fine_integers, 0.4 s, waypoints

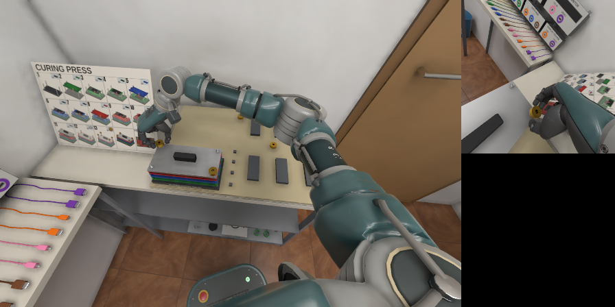R 563 88 111, 2 -1 -100, 6 100 -1, 29, tips 15 25 124, 24 69 125, 6 70 125, -10 40 66, -21 39 59. Base. Head -17 53. Camera 125 -24 569, 57 -17 -80, -29 -96 0
56285,8794,11147,888,31221,-185,2927,1489,2492,12389,2410,6886,12537,622,6952,12494,-985,4005,6570,-2110,3879,5922,0,0,0,-2986,9309

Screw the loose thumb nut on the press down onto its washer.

56344,8985,10947,-12460,28786,-279,2096,1489,2892,12389,2410,6386,12537,622,6552,12494,-996,4040,6536,-2081,3884,5933,-1,4,6,-2973,9308
